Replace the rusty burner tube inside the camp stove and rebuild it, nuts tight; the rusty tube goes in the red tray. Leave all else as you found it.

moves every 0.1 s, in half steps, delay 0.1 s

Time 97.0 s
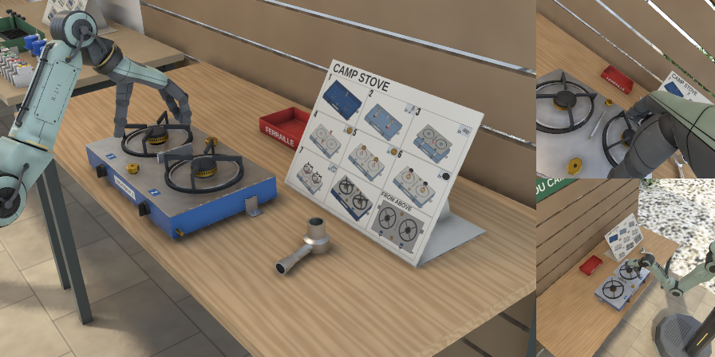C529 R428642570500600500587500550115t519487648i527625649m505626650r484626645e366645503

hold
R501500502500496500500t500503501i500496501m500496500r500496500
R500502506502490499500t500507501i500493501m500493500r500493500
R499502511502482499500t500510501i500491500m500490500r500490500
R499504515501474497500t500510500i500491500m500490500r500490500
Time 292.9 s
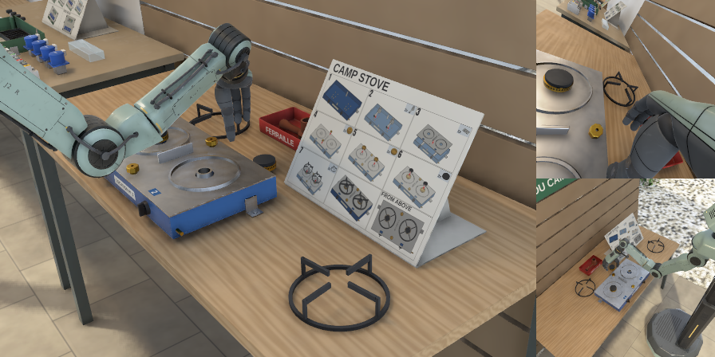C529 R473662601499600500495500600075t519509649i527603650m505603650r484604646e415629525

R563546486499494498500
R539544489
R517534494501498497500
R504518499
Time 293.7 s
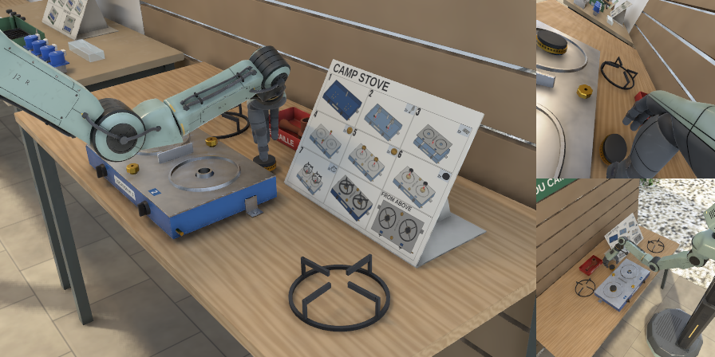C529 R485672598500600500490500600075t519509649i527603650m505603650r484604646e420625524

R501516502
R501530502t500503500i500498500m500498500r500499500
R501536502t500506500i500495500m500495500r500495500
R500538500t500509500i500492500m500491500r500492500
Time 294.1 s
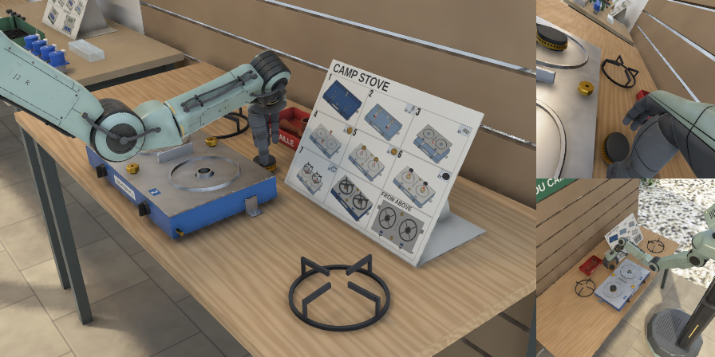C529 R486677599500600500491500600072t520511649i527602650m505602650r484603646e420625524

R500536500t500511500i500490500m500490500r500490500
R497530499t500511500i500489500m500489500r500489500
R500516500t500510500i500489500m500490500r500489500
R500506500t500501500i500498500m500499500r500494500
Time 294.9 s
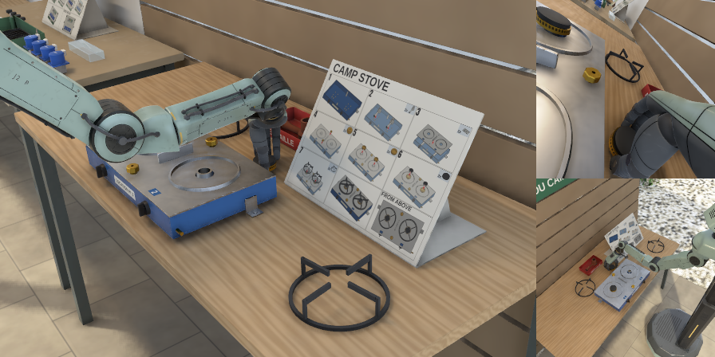C529 R485684599500600500490500600050t520522648i528591650m505591650r484586646e420626524

R500500500r500498500
R500486500
R499464498500502500500
R496436495500504500500
R487420487500506500500
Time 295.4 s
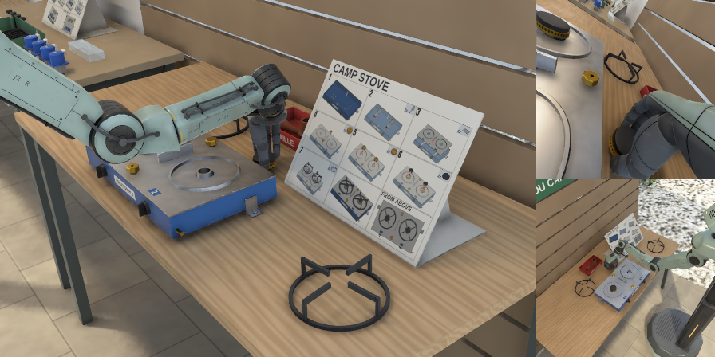C529 R485679599500600500492500600049t520522648i528590650m505590650r484584646e419627524

R477428476500510500500
R468442466500514500500
R458458457499520503500
R451476449499524503500
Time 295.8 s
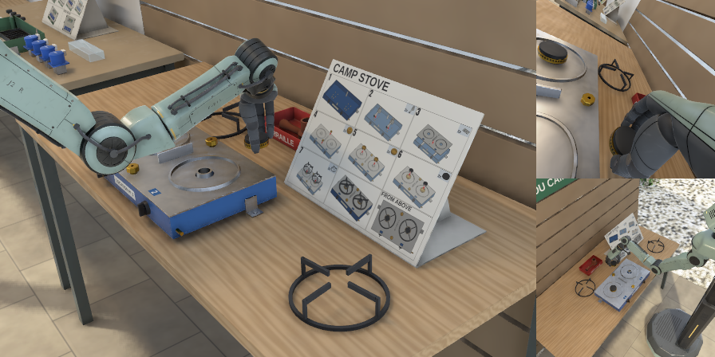C529 R480664593501600501501499600049t519522648i528590650m505590650r484584646e412633519

R444488440499528503500
R438490434499530503500
R436490433500532500500
R436492435498530501500
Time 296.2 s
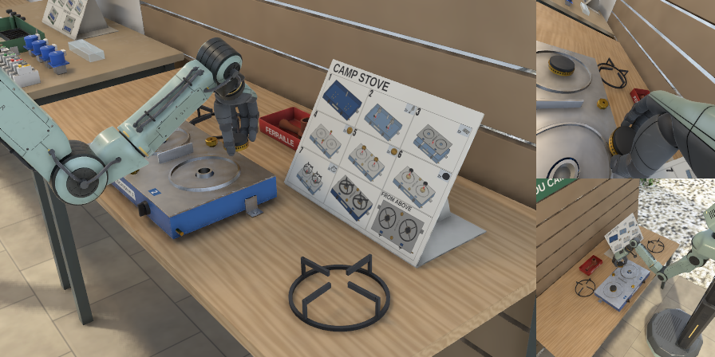C529 R467661579500600501523499597049t519522648i528590650m505590650r484584646e396644508

R444494440499526503500
R460496456499520503500
R474496473498514501500
R487498487
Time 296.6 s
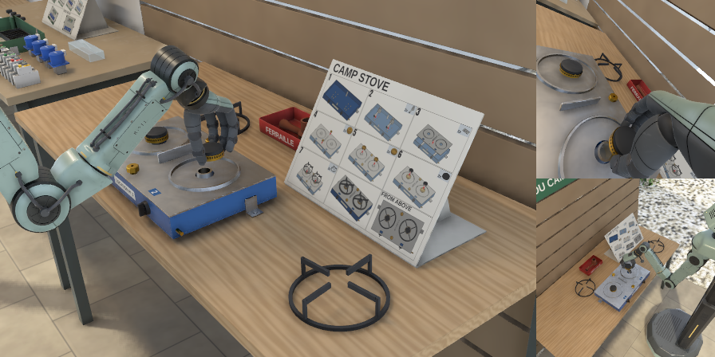C529 R456660568500600501541499591049t519522648i528590650m505590650r484584646e384649502

hold
hold
hold
R494508502
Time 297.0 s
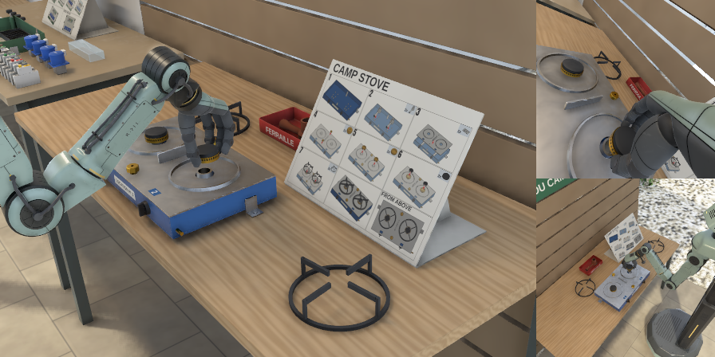C529 R456660567500600500542500591049t519522648i528590650m505590650r484584646e384649501

R487516504
R487522504
R492522503
R498522501
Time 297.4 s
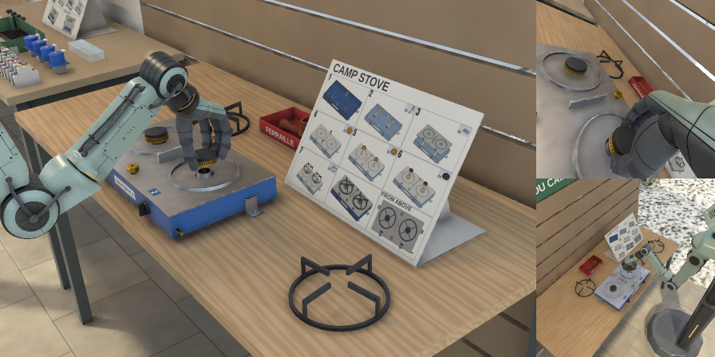C529 R453664567500600500542500591049t519522648i528590650m505590650r484584646e381650500

R500520500
R500512500
hold
hold
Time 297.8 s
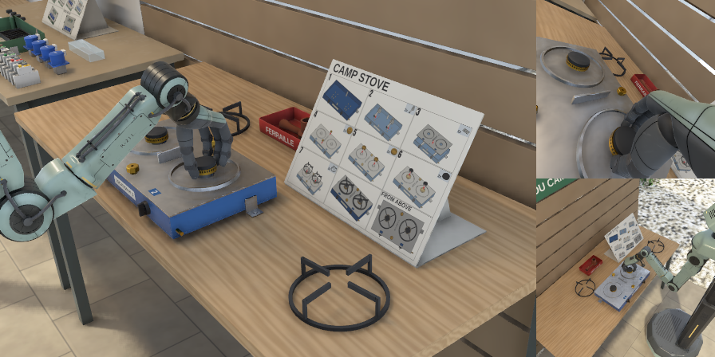C529 R453667567500600500542500591049t519522648i528590650m505590650r484584646e379650499

Rt503524495
R500500500t502518497i499489499m501493499
R500504500t501506500i500496500m500498500
R500508500t499500500i500500499m500501500
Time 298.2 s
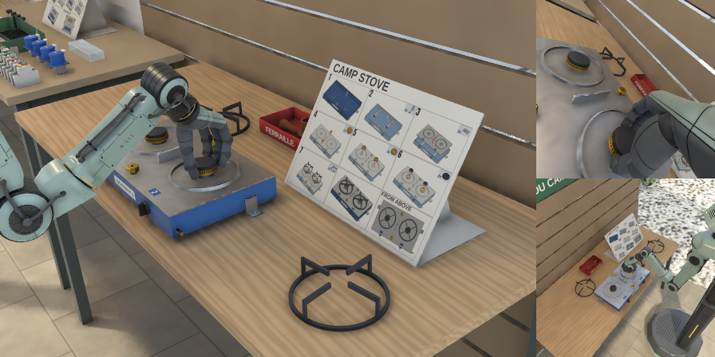C529 R453668568500600500542500591050t520521649i528591650m505591650r484584646e379650499

Rt499500500i500500499r500501500
Rt500500499i500501500m500501500r500502500
Rt500499500m500501500r500502500
R500498500t500498500i500503501m500503500r500504500
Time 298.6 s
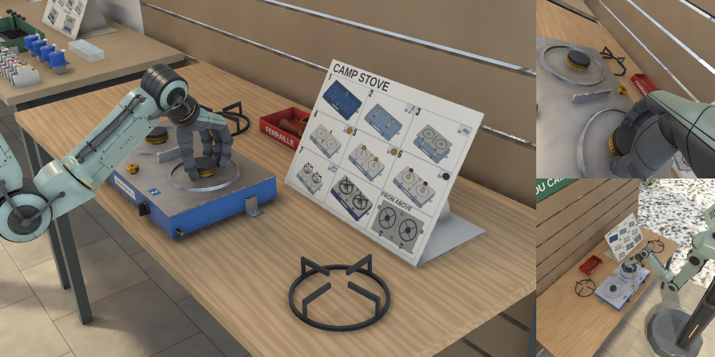C529 R453668568500600500542500591054t520519648i528593650m505592650r484585646e379650499

R498480501t500493500i500507500m500507500r500508500
R499460504t500493500i499508500m500507500r500512500
R502450525500502500500t500495500i499504500r500511500
R503452547501504502500t500505500i499497500m500497500r500496500
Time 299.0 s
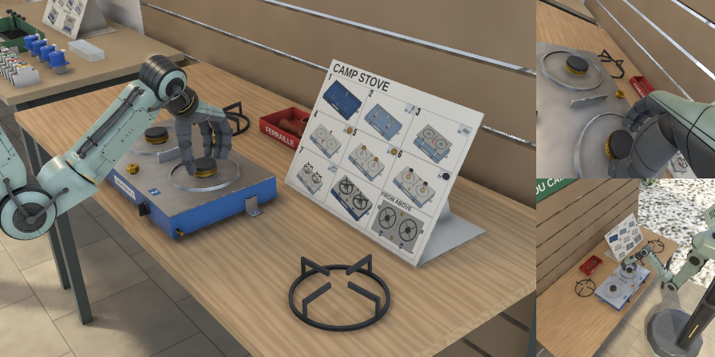C529 R453661570501600500542500591068t519512649i527600650m505600650r484598646e383649502

R506470576502506499500t500510500i500492500m500492500r500488500
R509490596502508499500t500512500i500490500m500489500r500488500
R508498607504508499500t500511500i500490500m500489500r500491499
R509502609503508497500t500510500i500489500m500490500r500494500
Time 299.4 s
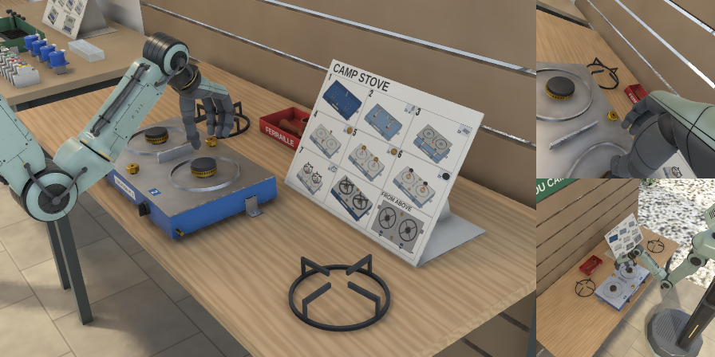C529 R455657590500600501547499588045t520525649i527589650m505588650r484585646e389645512

R508504607503510497500t500509500i500489500m500494500r500494500
R508506607506510498500t500502500i500495500m500494500
R508512607506508498500t500503500i500496500m500495500
R508516607505508496500m500499499
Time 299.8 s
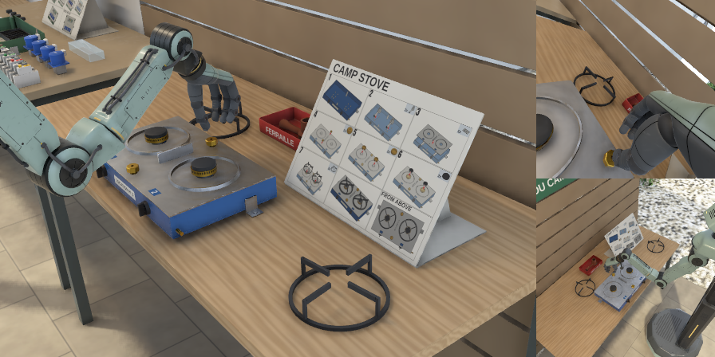C529 R457659614501600503553497585029t520532649i527580650m505579650r484579646e394640525

R508518607505508496500t501510498i500493499m501498499
R508520607505508496500t500502500i500499500m500499500
R508520607505510496500t500504499i500498499m500498500
R507520605505510496500t499497501i500503500m500500501
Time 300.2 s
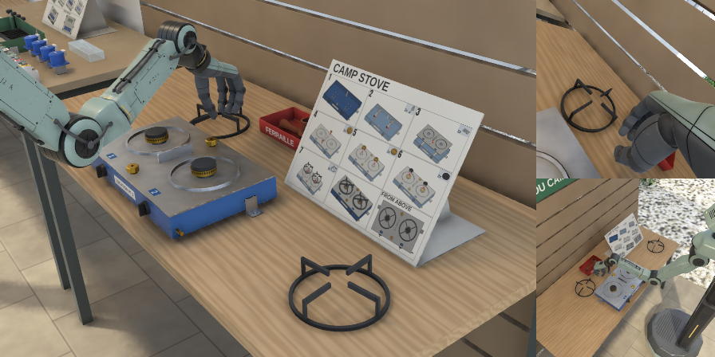C529 R459663638503600504559495581021t520537648i527576650m505578650r484579646e397631540

R507518597505508496500
R506516589505506496500
R506514568503506497500
R505510547503504497500m500500499
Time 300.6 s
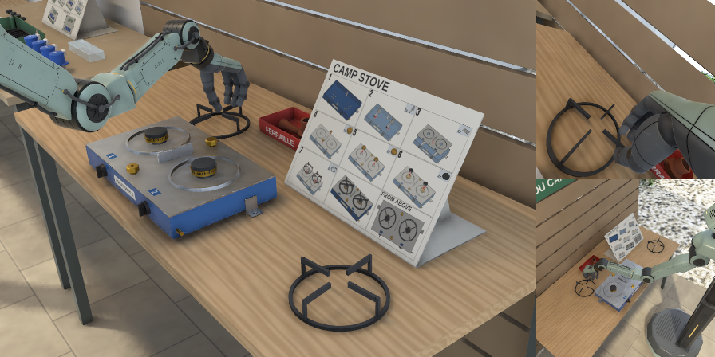C529 R460667657504600505563493578024t519535649i527578650m505578650r484579646e399619553

R502504527
hold
hold
hold
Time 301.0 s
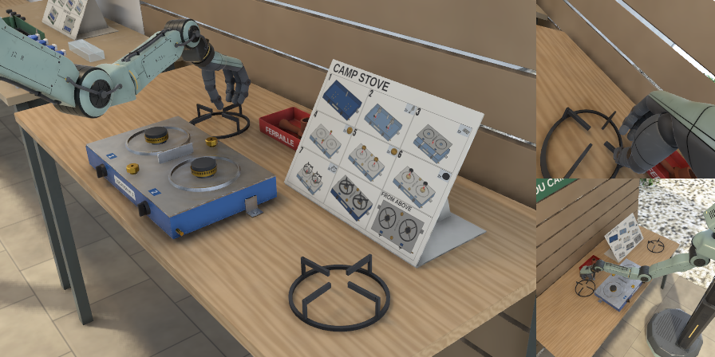C529 R460667661505600506563492577024t519535649i527578650m505578649r484579646e400617556

hold
R502502499
R502502499
hold
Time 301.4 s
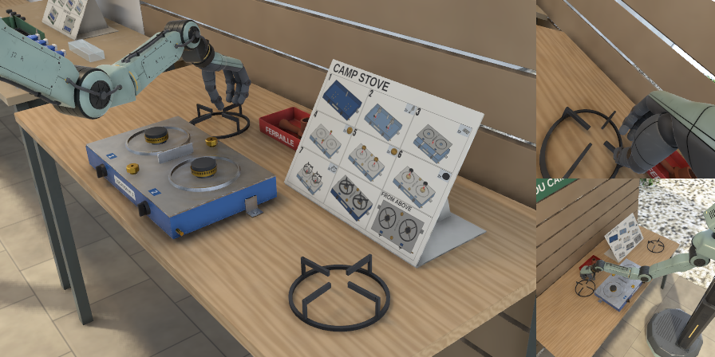C529 R461667660506600507563491577024t519535649i527578650m505578649r484579646e400617556

hold
R501514502500502500500t500503500i500498500m500498500r500497500
R501528502t500505500i500496500m500496500r500494500
R500534500t500505500
R500534500t500505500i500496500m500496500r500494500
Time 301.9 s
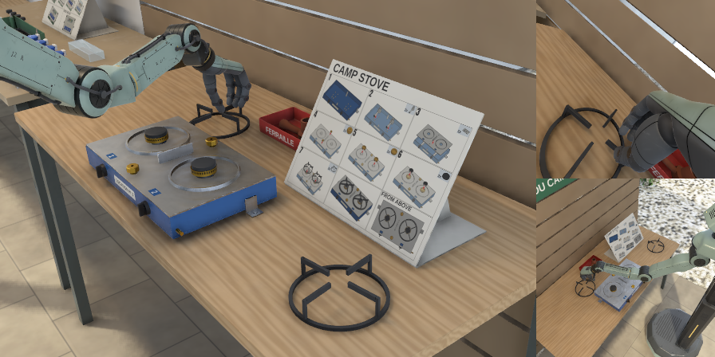C529 R461671661505600506564492577018t519538649i527575650m505575649r484574646e400617556

R500532500t500505500i500496500m500496500r500494500
R500526500t500505500i500496500m500496500r500494500
R500514500t500505500i500496500m500496500r500494500
R500504500t500505500i500496500m500496500r500494500
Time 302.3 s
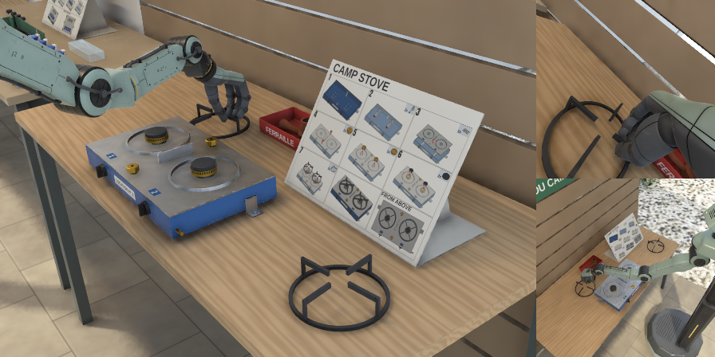C529 R461678661505600506564492577007t520544649i527570650m505570650r484567646e400616556

Rt500500499i500496500m500496500
Rt500499499i501500500m500496500r500499499
Rm500495500
Rt500501500i500499500m500501500r500499499
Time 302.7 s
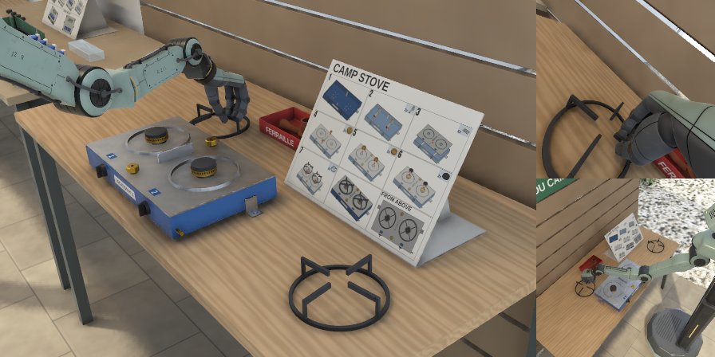C529 R461678661506600506564491577005t520544649i528568650m505566650r484564646e400616556

Rt502518494i499490497m500497498r500498499
Rt504534485i499480492m501492495r501496498
Rt506543477i499475488m501488493r501494497
R498498501i498475488
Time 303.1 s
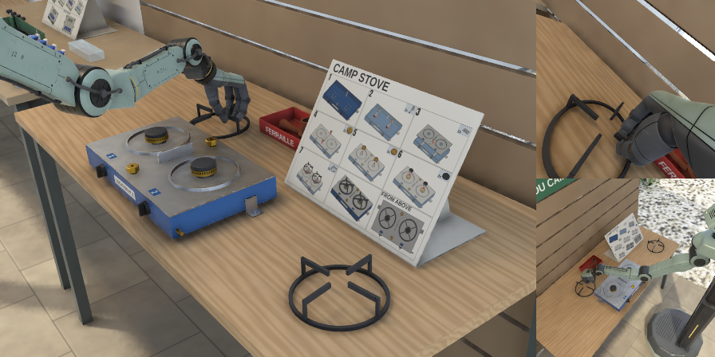C529 R461678661506600506564492577000t520547648i528567650m506565649r484563645e400617556

Rt505541478m500488494
hold
Ri499474487
hold
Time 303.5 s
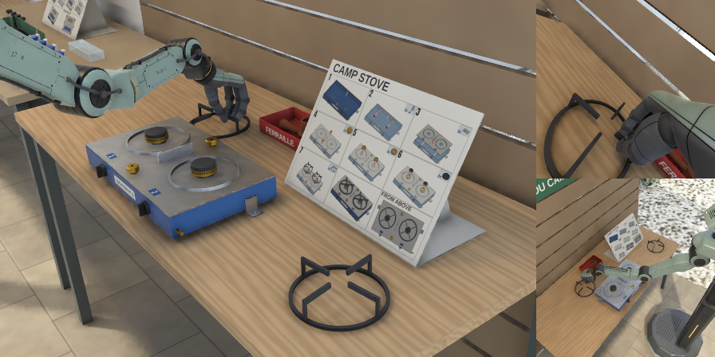C529 R460678661505600507564491577000t520547648i527567650m504564649r484562644e400617556

R500488500
R500468500
R500448500
R500430500r501497499
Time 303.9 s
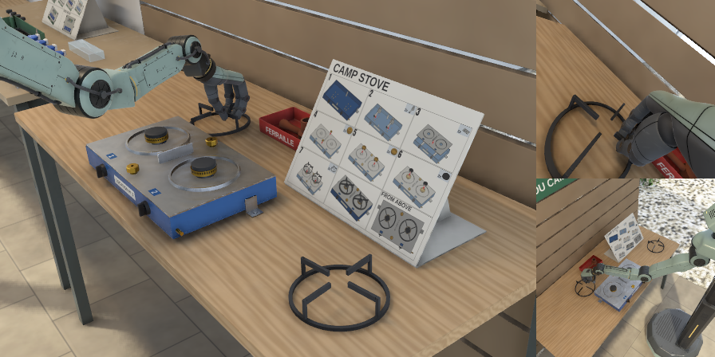C529 R461674661506600506564491577000t520547648i527567650m504564648r484561644e399617556

R499420498
R499420498
R500432500
R500448500
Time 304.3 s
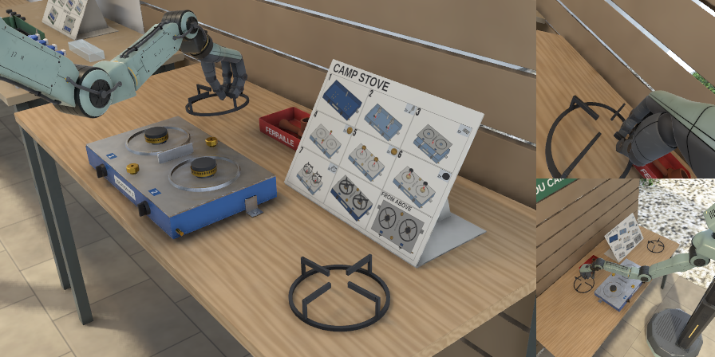C529 R460658661506600507564491577000t520547648i527567650m504564648r484561644e400616557

R500466500
hold
hold
hold
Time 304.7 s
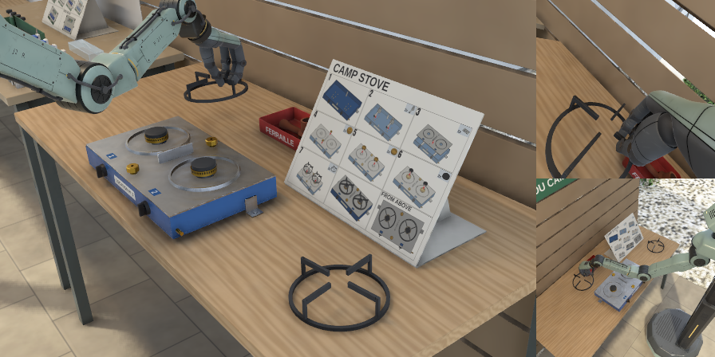C529 R460652661506600506564492577000t520547648i527567650m504564648r484561644e400615557

R502496480503496501500
R503494457503490501500
R505494431501486502500t504540479r500498499
R505492412501482504500
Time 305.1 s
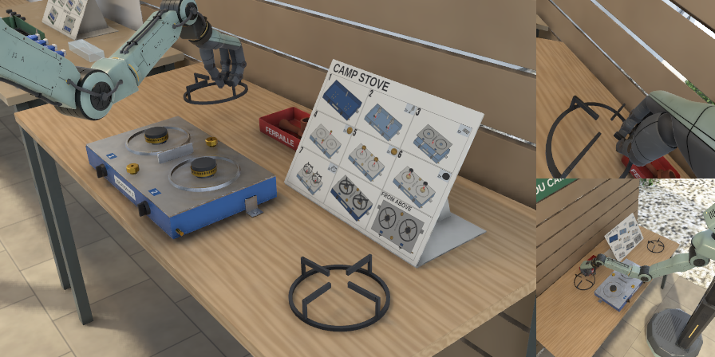C529 R461652655505600507560491580000t520547648i527567650m504564648r485561644e400621551

R505492401501480504500
R507492399501478504500
R506492397501478504500
R504494398501478504500
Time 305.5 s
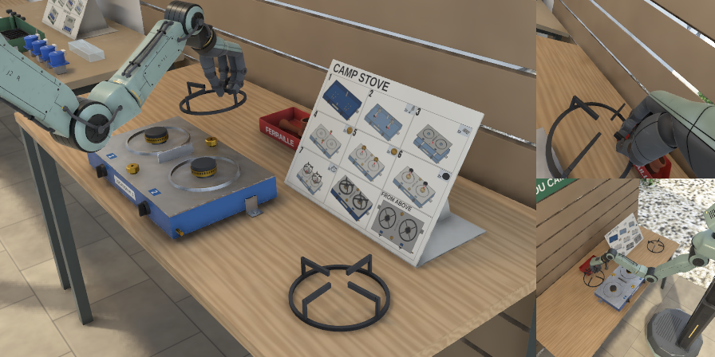C529 R462650633503600509547490588000t520547648i527567650m504564648r484561644e401632536

R504494398499478504500
R506492397499478504500
R506494397500478506500
R506496397500480506500
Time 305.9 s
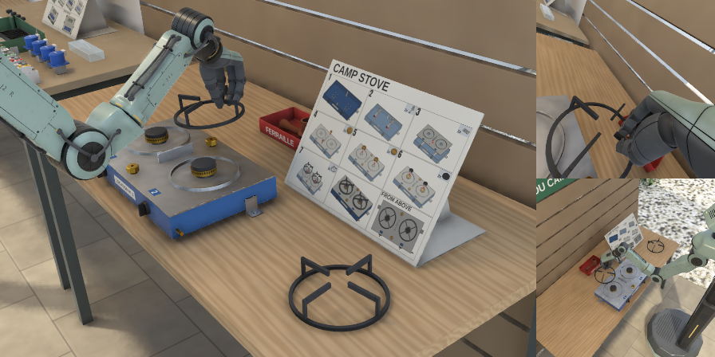C529 R463649611500599511532490594000t520547648i527567650m504564648r484561644e402637523

R506496397499480504500
R506496397499478504500t503540479i499473487
R506498397499478504500
R504502398499478504500
